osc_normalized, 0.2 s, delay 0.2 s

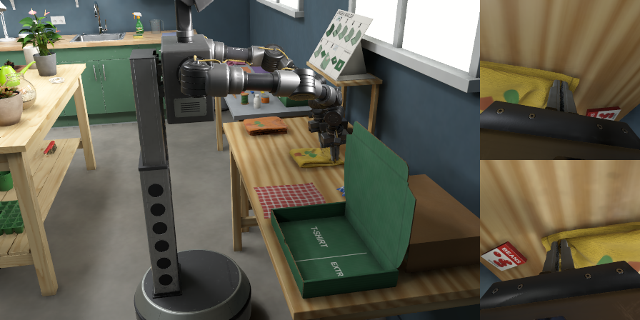R 654 -64 857, 11 13 -98, -99 0 -12, 6. L 653 89 855, 11 -14 -98, 99 0 11, 4. Base. Camera -3 -1778 1658, 13 90 -41, 99 -15 -2

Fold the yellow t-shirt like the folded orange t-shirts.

[0.006, 0.000, 0.001, 0.000, 0.005, 0.000, 0.53, 0.007, 0.000, 0.001, -0.001, 0.004, 0.000, 0.53, 0.000, 0.000, 0.000]
